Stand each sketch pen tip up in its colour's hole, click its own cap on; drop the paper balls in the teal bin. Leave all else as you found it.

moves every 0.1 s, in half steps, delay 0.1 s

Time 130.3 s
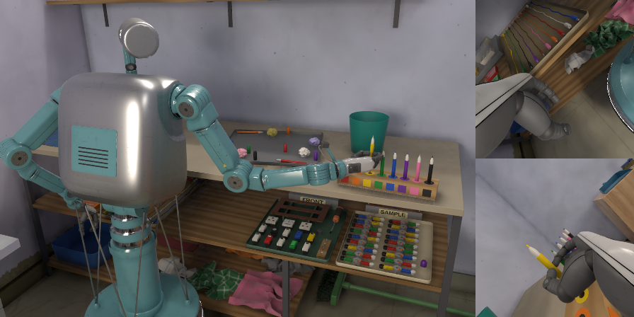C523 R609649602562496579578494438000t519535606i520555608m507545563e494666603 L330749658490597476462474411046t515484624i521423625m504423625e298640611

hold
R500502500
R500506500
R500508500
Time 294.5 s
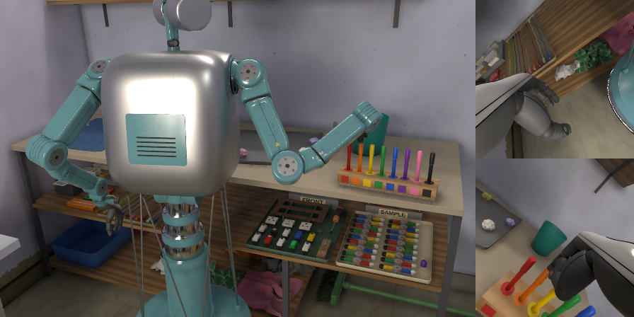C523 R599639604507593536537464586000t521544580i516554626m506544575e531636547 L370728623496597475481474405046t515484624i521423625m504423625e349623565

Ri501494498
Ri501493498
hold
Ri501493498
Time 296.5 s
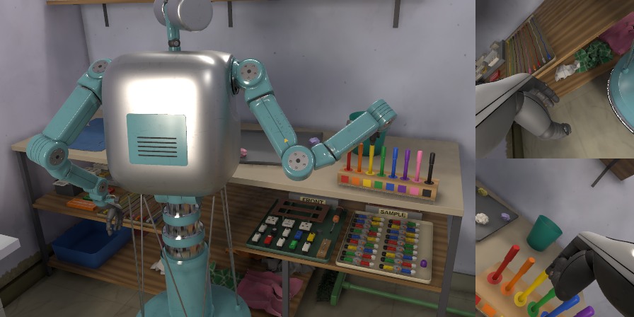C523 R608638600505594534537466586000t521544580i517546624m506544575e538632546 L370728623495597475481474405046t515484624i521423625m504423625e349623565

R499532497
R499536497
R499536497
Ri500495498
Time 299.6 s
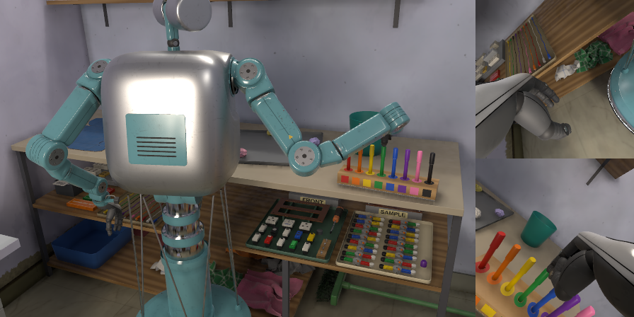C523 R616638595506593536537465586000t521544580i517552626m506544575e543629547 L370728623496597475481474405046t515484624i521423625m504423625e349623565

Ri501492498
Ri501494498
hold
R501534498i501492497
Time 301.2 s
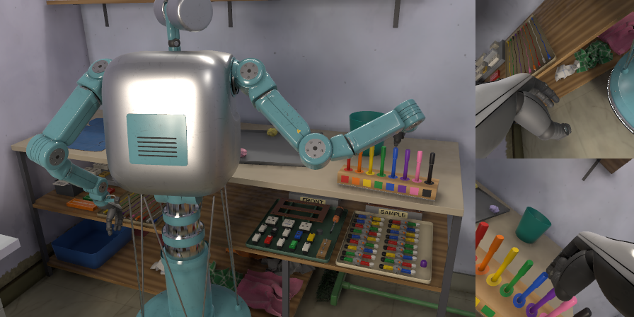C523 R625637591505594534537467587000t521544580i517547624m506544575e550624547 L370728623495597475481474405046t515484624i521423625m504423625e349623565

R498526499
R497528498i499505502
R498534499i500498500
R499538497
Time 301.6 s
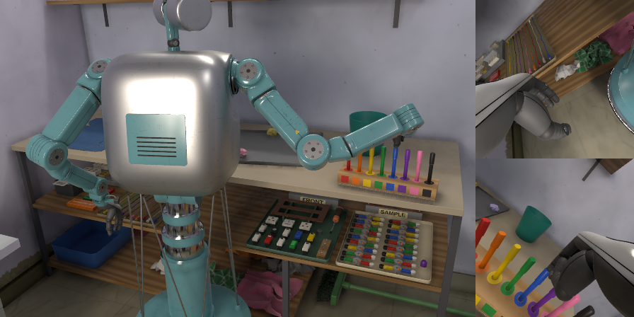C523 R624639591506593535537465586000t521544580i516555627m506544575e549625547 L370728623496597475481474405046t515484624i521423625m504423625e349623565

Ri501491497
Ri502490497
Ri502489497
Ri502488496
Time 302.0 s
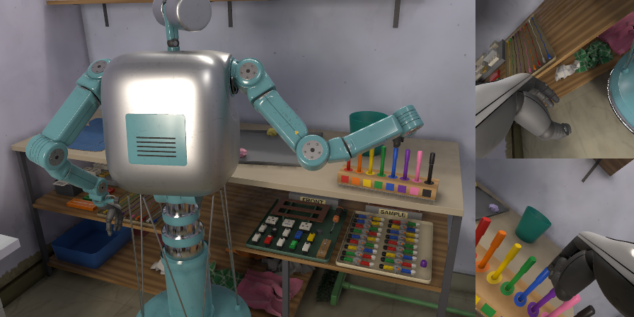C523 R624639591507593536537464586000t521544580i516555627m506544575e549625547 L370728623496597475481474405046t515484624i521423625m504423625e349623565

Ri502487496
Ri501491497
hold
hold
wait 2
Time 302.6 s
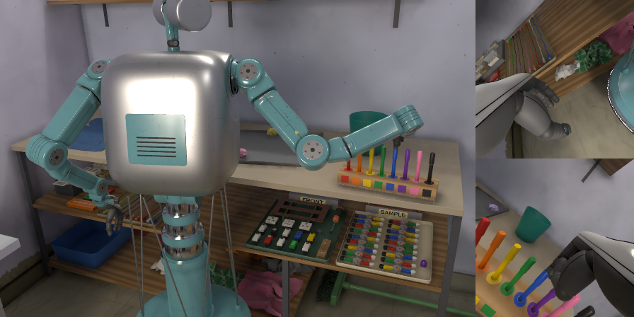C523 R624639591507593536537464586000t521544580i517548624m506544575e549625547 L370728623496597475481474405046t515484624i521423625m504423625e349623565

R501524498
R501512498
R502498501
R503484499i501496498
R513476494i501496498
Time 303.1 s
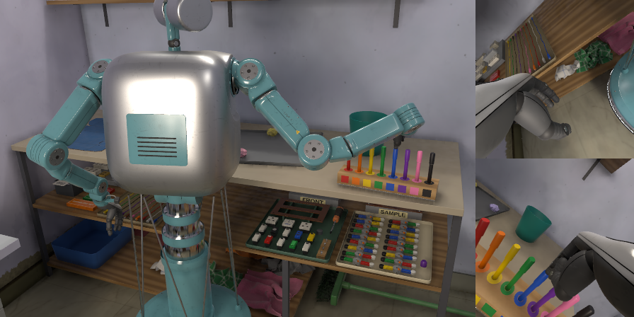C523 R625638591505594534538466586000t521544580i518544623m506544575e550624547 L370728623495597475481474405046t515484624i521423625m504423625e349623565

R524478487i499503501
R534490483i499505502
R535500484
R526508488i500502501
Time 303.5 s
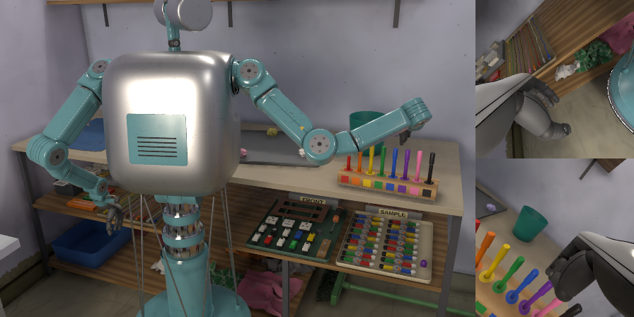C523 R629634588505594534538467587000t521543581i518545623m506544575e554620547 L370728623495597475481474405046t515484624i521423625m504423625e349623565

R514516492i500501500
R504520498
R500522500
R498524499i500499500
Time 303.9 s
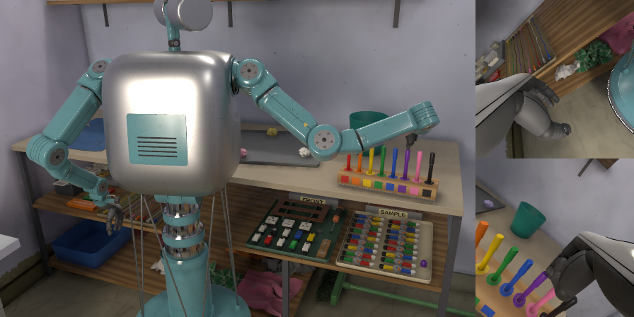C523 R633637587505594534537467587000t521544580i518547624m506544575e557618549 L370728623495597475481474405046t515484624i521423625m504423625e349623565

R498528496i500499500
R498534496i500496499
R499538497i500497499
Ri501496499
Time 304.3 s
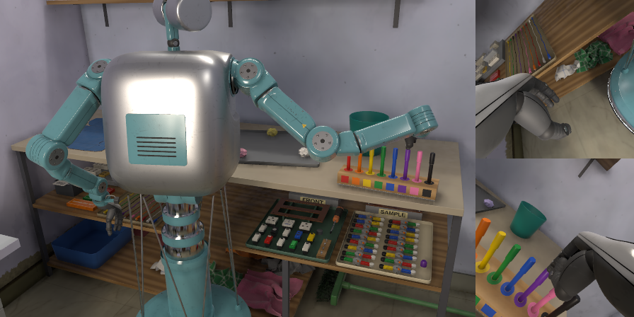C523 R633639587507593535537465586000t521544580i517551626m506544575e556619549 L370728623496597475481474405046t515484624i521423625m504423625e349623565

R500538496i501495498
Ri501494498
hold
Ri501491497
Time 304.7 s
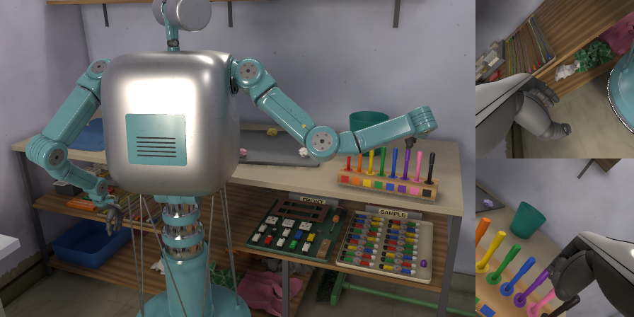C523 R633639587507593536537464586000t521544580i517552626m506544575e556619549 L370728623496597475481474405046t515484624i521423625m504423625e349623565

R499544495
R499548495i501493498
R499550495494502506500i502491497
hold
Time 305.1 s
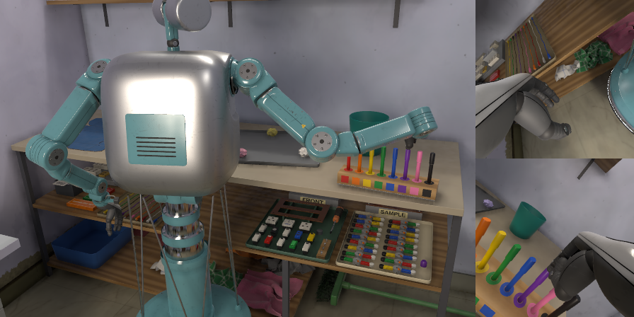C523 R633639587507593536536464586000t521544580i516552626m506544575e556620549 L370728623496597475481474405046t515484624i521423625m504423625e349623565

Ri502489496
Ri501489496
R499548495i501489496
Ri501492497
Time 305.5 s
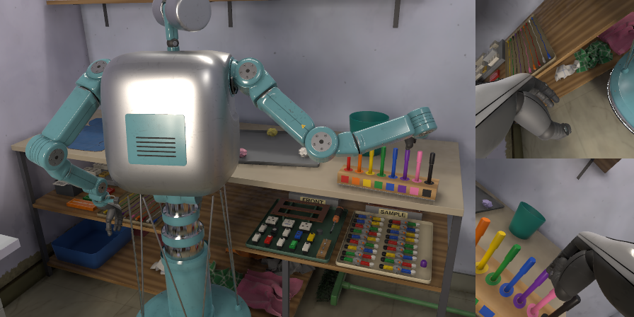C523 R633639587507593537537463585000t521544580i517546624m506544575e556620549 L370728623496597475481474405046t515484624i521423625m504423625e349623565

R499548495
R500534496
R500518496
R502502497i501494498
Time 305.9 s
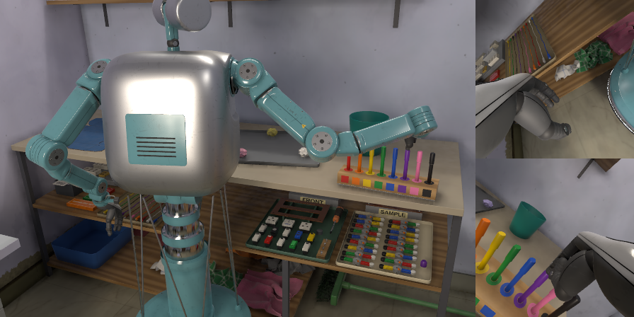C523 R633639587506593536537465586000t521544580i518546624m506544575e556620549 L370728623496597475481474405046t515484624i521423625m504423625e349623565

R504486498i501494498
R513478494
R525476489i499503501
R534488483i499503501
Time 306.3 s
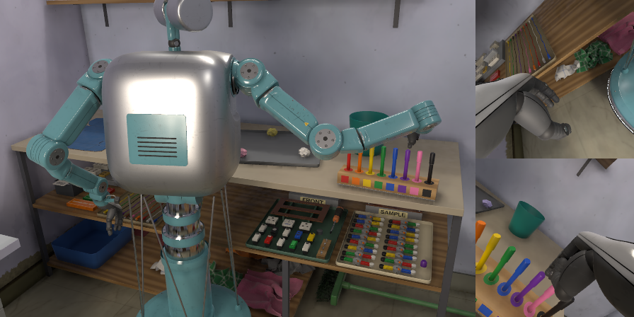C523 R635635585505594534538467586000t521543580i518541622m506544575e558617549 L370728623495597475481474405046t515484624i521423625m504423625e349623565

R536500479i499504502
R525510485i499504502
R513516494
R504522498
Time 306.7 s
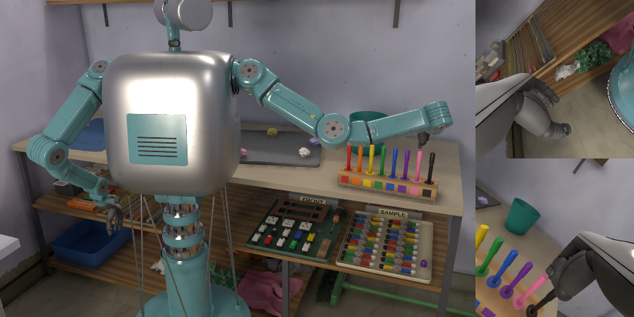C523 R641636582505594534538467586000t521544580i517547624m506544575e564611551 L370728623495597475481474405046t515484624i521423625m504423625e349623565

R501526498
R499530497
R498536496i500501500
R498544496
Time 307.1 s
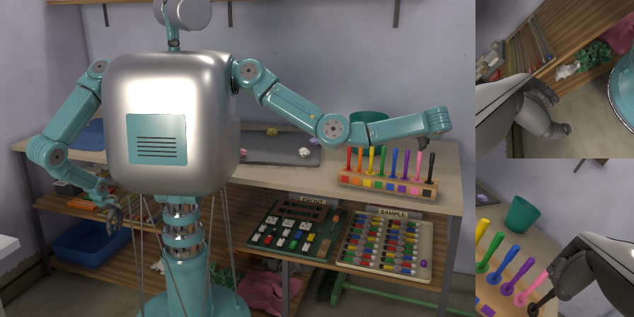C523 R641639582506593535537465586000t521544580i516552626m506544575e564611552 L370728623496597475481474405046t515484624i521423625m504423625e349623565

R497548493i500498499
R499550495i501495499
R499544495i501493498
Ri501492498
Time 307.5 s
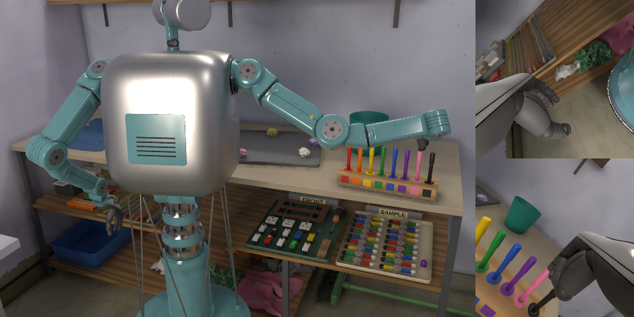C523 R641639582507593536537464586000t521544580i516554626m506544575e564612552 L370728623496597475481474405046t515484624i521423625m504423625e349623565

hold
R500542493
R500530493i501492497
R500514496i502490497
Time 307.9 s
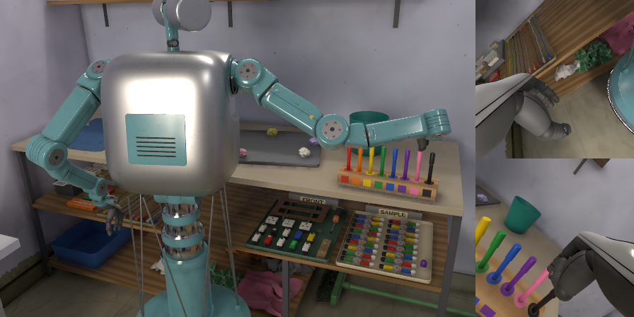C523 R641639582507593536537464586000t521544580i516553626m506544575e564612552 L370728623496597475481474405046t515484624i521423625m504423625e349623565

R499496497
R503482499
R513476494499506502500i501495498
R524478487500512500500i499500500
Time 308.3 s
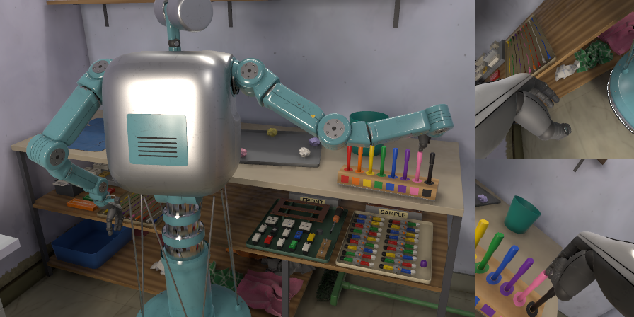C523 R642637582505594534538467586000t521544580i518544623m506544575e564611551 L370728623495597475481474405046t515484624i521423625m504423625e349623565

R534488483500516500500i499503501
R535500481500518500500
R524508487498514499500i500502501
R513516494
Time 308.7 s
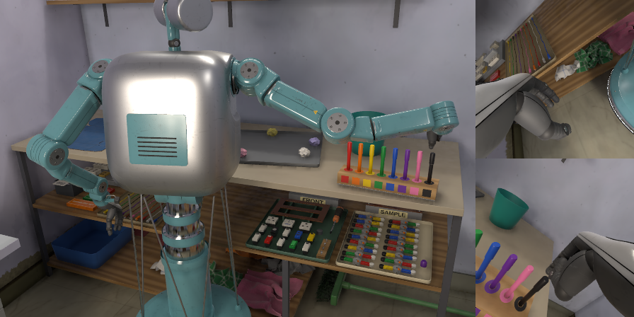C523 R649635578509594533548467581000t521544580i518545624m506544575e567607552 L370728623495597475481474405046t515484624i521423625m504423625e349623565

R505522499500502500500i500502501
R501526498
R498528499
R498536496
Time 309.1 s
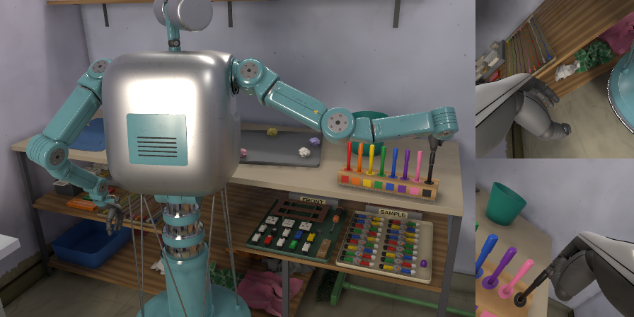C523 R650638578510594534549466580000t521544580i517549625m506544575e567607553 L370728623495597475481474405046t515484624i521423625m504423625e349623565

R496542495
R497548493i500498499
R497550493
Ri500497499
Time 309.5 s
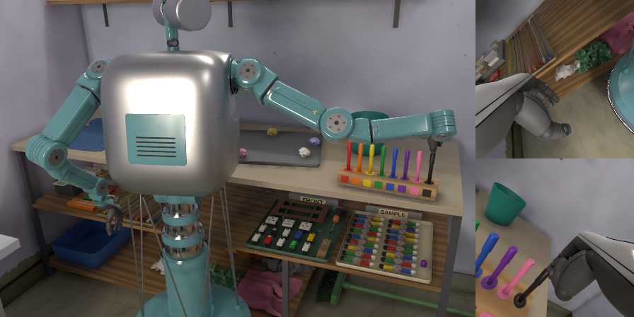C523 R650639578512593535548464580000t521544580i517550625m506544575e567608554 L370728623496597475481474405046t515484624i521423625m504423625e349623565

hold
hold
R495552492i500497499
R495554492
Ri500496499
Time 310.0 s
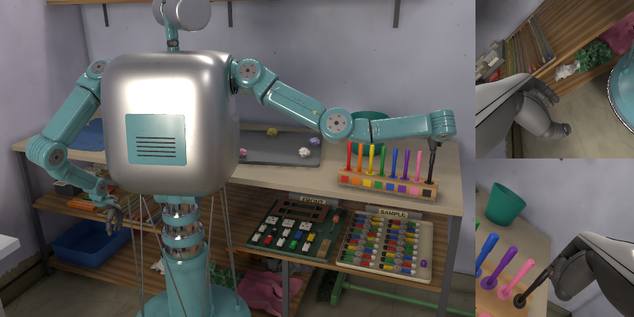C523 R650639578512593535548463580000t521544580i517550625m506544575e567608554 L370728623496597475481474405046t515484624i521423625m504423625e349623565

hold
Ri501493498
Ri501491497
hold
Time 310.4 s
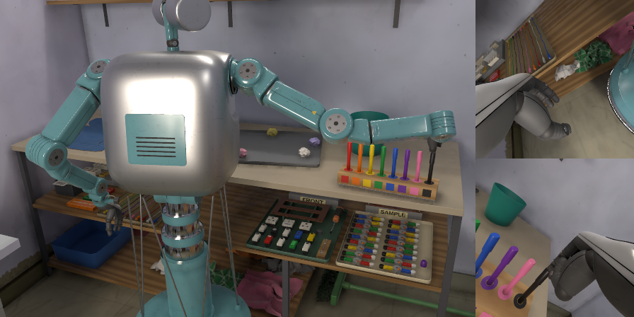C523 R650639578512593536548463579000t521544580i516553626m506544575e567608554 L370728623496597475481474405046t515484624i521423625m504423625e349623565

Ri502489496
Ri502489496
hold
Ri502487496
